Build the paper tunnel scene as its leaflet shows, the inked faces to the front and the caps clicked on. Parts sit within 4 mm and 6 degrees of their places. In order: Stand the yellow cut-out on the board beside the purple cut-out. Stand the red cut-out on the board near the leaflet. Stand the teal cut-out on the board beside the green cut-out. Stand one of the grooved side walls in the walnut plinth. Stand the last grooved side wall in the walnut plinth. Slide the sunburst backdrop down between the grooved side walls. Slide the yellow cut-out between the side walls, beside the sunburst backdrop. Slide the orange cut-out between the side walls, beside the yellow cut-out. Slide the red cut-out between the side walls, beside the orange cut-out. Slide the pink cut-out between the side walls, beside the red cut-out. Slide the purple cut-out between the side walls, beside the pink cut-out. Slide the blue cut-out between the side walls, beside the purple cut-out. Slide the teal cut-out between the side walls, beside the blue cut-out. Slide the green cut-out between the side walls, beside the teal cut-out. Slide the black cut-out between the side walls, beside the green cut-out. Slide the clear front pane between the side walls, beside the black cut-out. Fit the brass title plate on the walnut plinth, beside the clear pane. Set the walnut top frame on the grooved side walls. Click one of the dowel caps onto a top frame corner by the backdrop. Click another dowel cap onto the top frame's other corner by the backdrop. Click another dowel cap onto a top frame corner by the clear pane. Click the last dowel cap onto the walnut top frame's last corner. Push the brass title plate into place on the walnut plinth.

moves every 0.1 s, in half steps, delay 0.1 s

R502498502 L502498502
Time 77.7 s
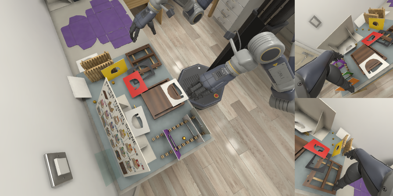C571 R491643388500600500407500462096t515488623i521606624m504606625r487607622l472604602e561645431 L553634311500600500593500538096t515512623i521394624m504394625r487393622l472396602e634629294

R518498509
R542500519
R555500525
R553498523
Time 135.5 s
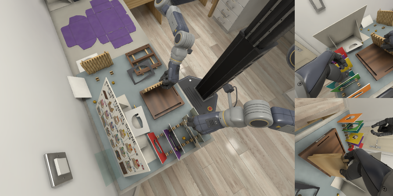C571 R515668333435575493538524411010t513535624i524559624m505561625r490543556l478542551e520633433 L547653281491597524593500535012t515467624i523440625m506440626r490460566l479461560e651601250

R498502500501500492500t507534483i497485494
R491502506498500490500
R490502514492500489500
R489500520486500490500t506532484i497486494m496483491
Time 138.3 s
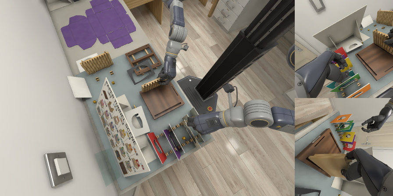C571 R513667337441578480537504407009t509536623i523560625m504561625r490543556l478542551e531635447 L547653281491597524593500536012t515467624i523440625m506440626r490460566l479461560e651601250

Rt509533484i498484494m501483492
R503498504500498502500
R503500504501496504500
R503500506499494506500t508532485i497485494
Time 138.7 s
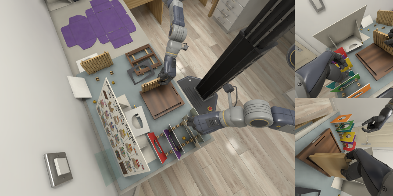C571 R513667337440578480538505408009t510536623i524560625m505561625r490543556l478542551e531635447 L547653281491597524593500535012t515467624i523440625m506440626r490460566l479461560e651601250

R501502506499494506500t507530486m500484492
R503500506499496504500i498486494
R503500504
R503498504500498500500
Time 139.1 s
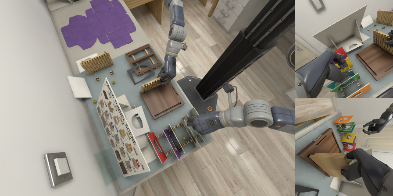C571 R513668338439575477541506409009t510536623i523560625m505561625r490543556l478542551e531634449 L547653281491597524593500535012t515467624i523440625m506440626r490460566l479461560e651601250

Rt507531485i498485494
hold
R502500500
R502502500
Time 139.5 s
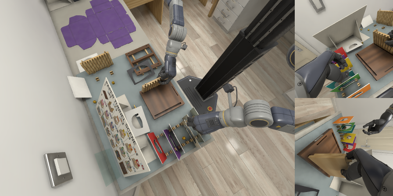C571 R513668338439576477542506409009t510536623i524560625m505561625r490543556l478542551e530633449 L547653281491597524593500535012t515467624i523440625m506440626r490460566l479461560e651601250

R502502500
R502502500
R502502500
R500502502498500498500
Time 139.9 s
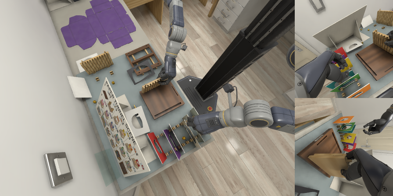C571 R513669337439576477541506409009t510536623i524560625m505561625r490543556l478542551e530634449 L547653281491597524593500535012t515467624i523440625m506440626r490460566l479461560e651601250

R499502506495500497500
R499500508495500497500t506531485
R499500508493500497500
R497500509493500497500
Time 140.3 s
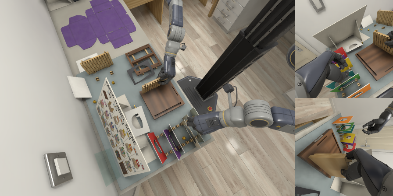C571 R513669338441576475542502409009t509536623i524560625m505561625r490543556l478542551e531633450 L547653281491597524593500535012t515467624i523440625m506440626r490460566l479461560e651601250

R497500509496500499500
hold
hold
hold
R499500504496500499500
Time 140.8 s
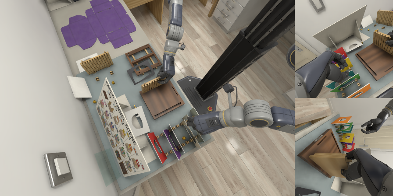C571 R512670339442576473542499409009t509536623i524560625m505561625r490543556l478542551e532632453 L547653281491597524593500535012t515467624i523440625m506440626r490460566l479461560e651601250

R497502509493500497500
R498504511491500497500
R498504511491500497500
R499508506t505531485
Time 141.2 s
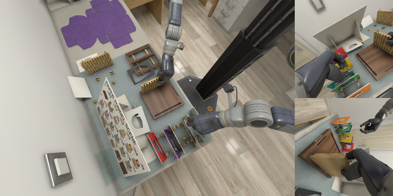C571 R512670340443576469541495409009t509536623i524560625m505561625r490543556l478542551e533630455 L547653281491597524593500535012t515467624i523440625m506440626r490460566l479461560e651601250

R500510502
R502510502
R502510502500500500500
hold
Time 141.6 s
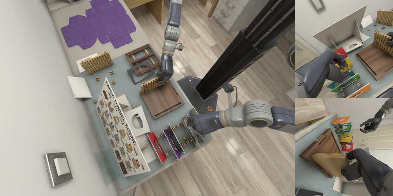C571 R511672340443576468541492409009t509536623i524560625m505561625r490543556l478542551e534630457 L547653281491597524593500535012t515467624i523440625m506440626r490460566l479461560e651601250

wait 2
R500500502500500500500t504524490i497489496m500487494
Rt501508498i499496499m500495499
Rt500499500i500501500m500501500
R502496502t500498500i501502500m500502500
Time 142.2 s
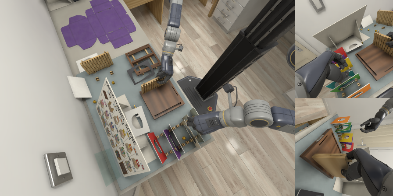C571 R511673340444576468541492409010t509536623i524560625m505562626r490543556l478542551e535630457 L547653281491597524593500535012t515467624i523440625m506440626r490460566l479461560e651601250

R507476505t500498500i501503500m500503500
R509450506498502500500t500497500i500504500m500504500
R498434513495512497500t503491500i500507500m500507499r500498503l501498502
R480426516489524494500t505492500i499505500m501504499r500499503l501497503
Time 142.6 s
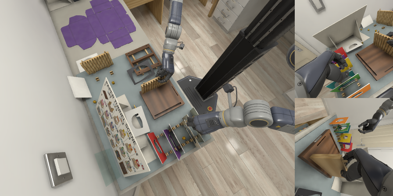C571 R512668341443576468541492409017t508532623i525563625m505565626r490543556l478542551e535629458 L547653281491597524593500535012t515467624i523440625m506440626r490460566l479461560e651601250

R459416520482540489500t505495501m501502500r500498507l500499504
R441408521477552486500t503498501i500501500r500500504l500499503
R431406524473560485500i500501500r500500502e544568452
R427410525473562485500t501500500r500500502l500500502e529566432
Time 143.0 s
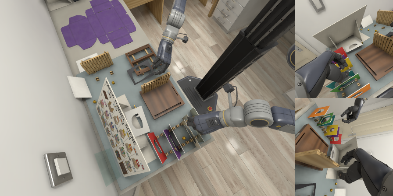C571 R504650345441577474513478403029t514525624i524569625m506570625r490541562l478539555e542635457 L547653281491597524593500535012t515467624i523440625m506440626r490460566l479461560e651601250

R427420525473562485500l501500502e502552422
R427430525473562485500r500500502e478534425
R427442525473562485500r500500502l501500502e463518431
R427452525473562485500e453502441
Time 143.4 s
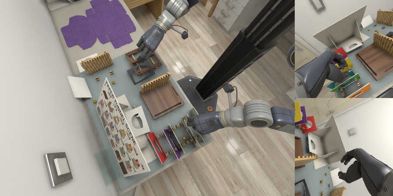C571 R488633351442580485466460415030t515525624i524569625m506570625r490541564l479539558e543646442 L547653281491597524593500536012t515467624i523440625m506440626r490460566l479461560e651601250

R425464525473564486500r500499501e450492448
R425474525473564486500l500500501e448486450
R427486525473562486500e453484454
R427496525473562485500e457484455
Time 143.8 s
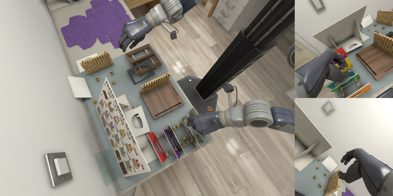C571 R472625357448585494428452450030t515525624i524569625m506570625r490540566l479539559e533645430 L547653281491597524593500535012t515467624i523440625m506440626r490460566l479461560e651601250

R425508525473562485500e464482456
R425520525473562486500e468482457
R425532525473562486500
R425542525473562485500
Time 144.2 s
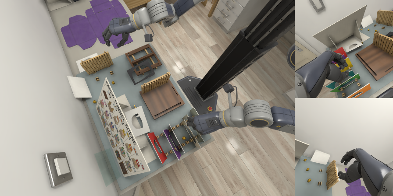C571 R456627363457590498410457498030t515525624i524569625m506570625r490540566l479539560e525642421 L547653281491597524593500536012t515467624i523440625m506440626r490460566l479461560e651601250

R426554527473562485500
R426566527473560485500
R426578527473560485500
R426588527475560486500e473470460
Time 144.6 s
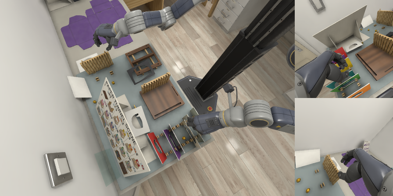C571 R440639369468595496416473547030t515525624i524569625m506570625r490540566l479539560e520638412 L547653281491597524593500536012t515467624i523440625m506440626r490460566l479461560e651601250

R430590527475558486500
R436582526478552488500
R453566519482540491500
R468546514487528494500
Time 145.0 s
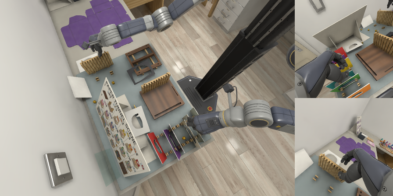C571 R424658374476597491443493582030t515525624i524569625m506570625r490540566l479539560e514631403 L547653281491597524593500536012t515467624i523440625m506440626r490460566l479461560e651601250

R485522507493514497500
R496504503
hold
hold
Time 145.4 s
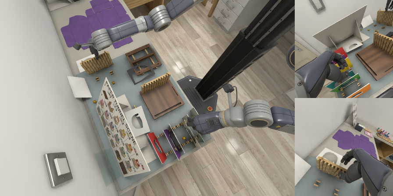C571 R420664376477597488454500589030t515525624i524569625m506570625r490540566l479539560e511626399 L547653281491597524593500536012t515467624i523440625m506440626r490460566l479461560e651601250

R498514498
R493528495
R493528495
R496524499
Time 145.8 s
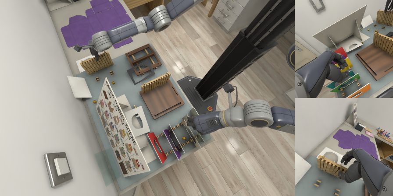C571 R419668375477597488454500589030t515525624i524569625m506570625r490540566l479539560e511626397 L547653281491597524593500535012t515467624i523440625m506440626r490460566l479461560e651601250

R498522498
R498520498
R500512500
hold
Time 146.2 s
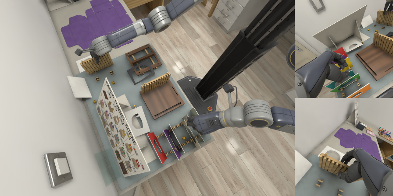C571 R418673374477597488454500589030t515525624i524569625m506570625r490540566l479539560e511625396 L547653281491597524593500535012t515467624i523440625m506440626r490460566l479461560e651601250

hold
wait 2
Rt500503500i500497500m500495500
Rt500511500i500489500m500488500
Ri500489500
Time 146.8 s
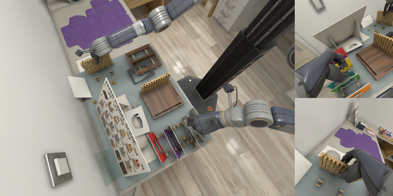C571 R418673374477597488454500589025t515526624i524567625m506567626r490540566l479539560e511625395 L547653281491597524593500535012t515467624i523440625m506440626r490460566l479461560e651601250

Rt501511498i499495499m500495498r500500499l500500499
Rt503526490i498490496m499488494r500500497l500500498
Rt506540479i497482492m499481489l501500497
Rt506540477i497479491m499478488r500500497
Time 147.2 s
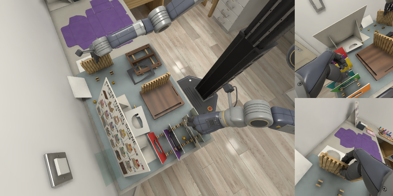C571 R418673374477597488454500589010t515535624i524561625m507561625r490540564l478539558e511625395 L547653281491597524593500535012t515467624i523440625m506440626r490460566l479461560e651601250

Rt506540476i496478490m496477487r500500497l501501497
Rt505540477r500500497
Rt504539478i493480491m499478488r500500497l500500498
Rt504536481i493482493m497480490r500501497l500500498
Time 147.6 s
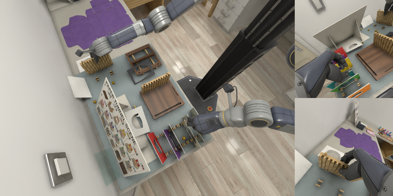C571 R418674374477597488454500589009t516535624i527559625m508560625r490540560l479540555e511625395 L547653281491597524593500535012t515467624i523440625m506440626r490460566l479461560e651601250

Rt504532484i495483493m498482491l500501498
Rt504530485i498484493m498483491r500501498l500501498
Rt503528487i498485494m498484492r500501498
Rl500501499
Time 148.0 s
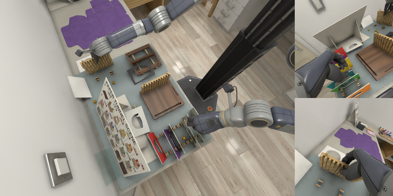C571 R418673374477597488454500589010t514535624i522560625m505560625r490541557l479541552e511625395 L547653281491597524593500535012t515467624i523440625m506440626r490460566l479461560e651601250

R502496502t505530486m499483492r499501499l500501499
R502496502t504530486m497484492r499501499
hold
hold
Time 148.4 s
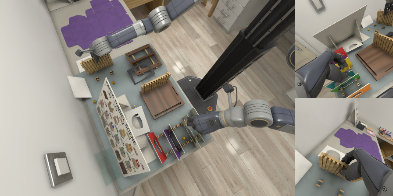C571 R418673374477597488454500589010t514535624i524560625m504560625r490542556l478542551e511625395 L547653281491597524593500535012t515467624i523440625m506440626r490460566l479461560e651601250

R502480502
R502460502
R502450502
R504452501
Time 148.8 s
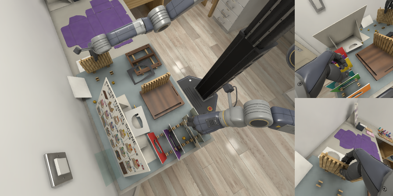C571 R418668374477597488454500589010t514535624i523560625m504560625r490542556l478542551e511625396 L547653281491597524593500535012t515467624i523440625m506440626r490460566l479461560e651601250

R502468502
R502486502
hold
R502498502
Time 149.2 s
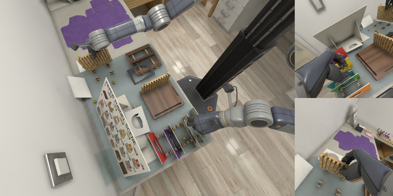C571 R418663374477597488454500589010t514535624i523560625m504560625r490542556l478542551e510623396 L547653281491597524593500535012t515467624i523440625m506440626r490460566l479461560e651601250

hold
hold
R511472496499494496500
R521444490499486492500
R530418487498478490500t503530486i497484494m501483492r500501500
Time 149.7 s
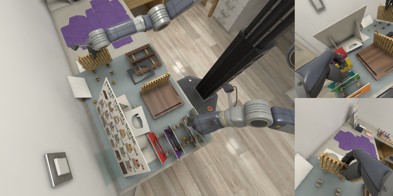C571 R419661373479597488452500588010t514535624i523560625m504560625r490542556l478542551e510624397 L547653281491597524593500535012t515467624i523440625m506440626r490460566l479461560e651601250

R536402483498472486500e488482514
R541394477497466484500e479468510
R544396474499460482500
R555414466498454476500
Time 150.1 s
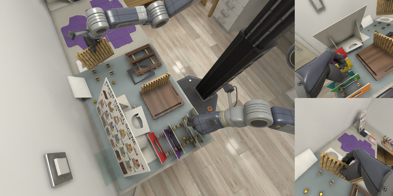C571 R426642369490598483436507577010t514535624i522560625m504560625r490543556l478542551e508621400 L547653281491597524593500535012t515467624i523440625m506440626r490460566l479461560e651601250

R564436460497446472500t503529487m502484492
R569464455495440474500
R569486455494438477500t502528488i499485494
R569498455492438479500t502527488i499487494m498486493
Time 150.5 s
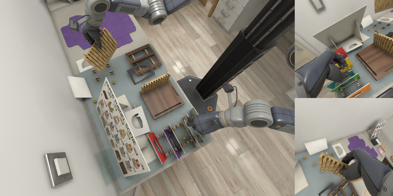C571 R440628360515597482414522547010t514535624i522559625m508560625r490543556l478542551e506616399 L547653281491597524593500535012t515467624i523440625m506440626r490460566l479461560e651601250

R570500457491436483500t502526489i499489495
R570500457489436486500t503525490i498490496m498487494
R570498457488436488500t504526489i498489496m498485493
R569500455488436488500t505528488i498488495m498484492
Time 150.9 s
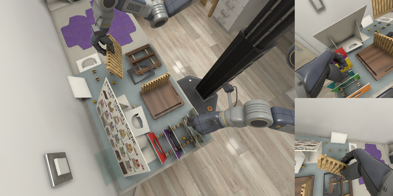C571 R455628351534593489406535501010t513534624i524559624m507560626r490543556l478542551e508620398 L547653281491597524593500535012t515467624i523440625m506440626r490460566l479461560e651601250

R569498455486436490500i498487495e507510495
R572498457484438493500t505530487m499483492
R570498459481438495500t505530486i497486494m499483491
R570498457479438498500
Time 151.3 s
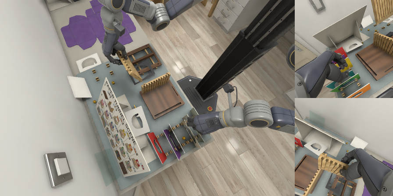C571 R471628341543590499420538454010t513535624i524559625m506560626r490543556l478542551e510623396 L547653281491597524593500535012t515467624i523440625m506440626r490460566l479461560e651601250

R570498457478438500500e509514496
R570498459476440500500t505532485i498485494m499482491e500506514
R570498461476440500500t505533484i498484494e500504514
R570498461474440501500t506534483i498484493e508510499
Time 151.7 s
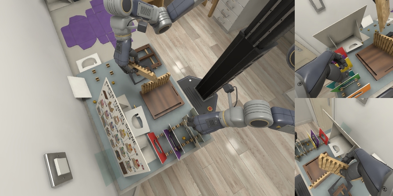C571 R486628331543590505451528418010t513535624i523559625m505560625r490543556l478542551e512626396 L547653281491597524593500535012t515467624i523440625m506440626r490460566l479461560e651601250

R572498461470442503500i498483493m501482490e516518487
R572502461466446504500
R571510463465448506500
R567540466463450507500t505533484i498484493m500482491
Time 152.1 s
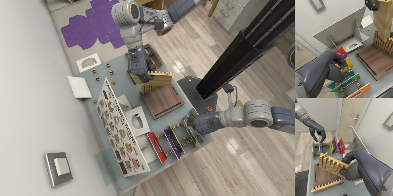C571 R501629322538593503491507401010t514535624i523559625m505560625r490543556l478542551e515630394 L547653281491597524593500535012t515467624i523440625m506440626r490460566l479461560e651601250

R561570469465452506500t504532485m500483491
R554590472468458506500
R546598475472464503500t504531486i497486494m500483492
R541598480476470502500
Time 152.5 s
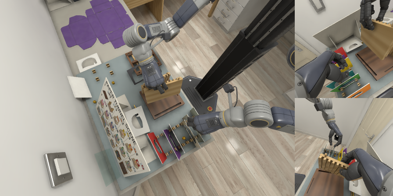C571 R514642314534594492527482405009t514535624i524559625m506560625r490543556l478542551e525640394 L547653281491597524593500535012t515467624i523440625m506440626r490460566l479461560e651601250

R536588483480476504500t504529487i497487495m499484492
R523570492487484504500t504528488
R512550498492492501500i498487495m498485492
R504526501496496501500t504527488
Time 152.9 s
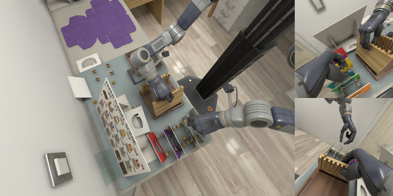C571 R521662309534593485544470415010t514535624i523559625m508560626r490543556l478542551e533647396 L547653281491597524593500535012t515467624i523440625m506440626r490460566l479461560e651601250

Rt504526489
Rt504527488
Rt504529487i498486494m499484492
Rt505530486
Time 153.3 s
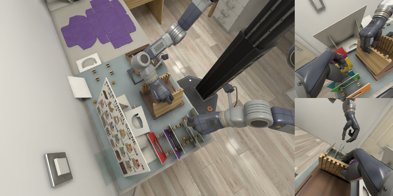C571 R522665309534593484546469417010t514535624i523559625m506560625r490543556l478542551e534648396 L547653281491597524593500535012t515467624i523440625m506440626r490460566l479461560e651601250

hold
Rt505531486i498485494m500483491
R499498504t504532485i498484494
hold
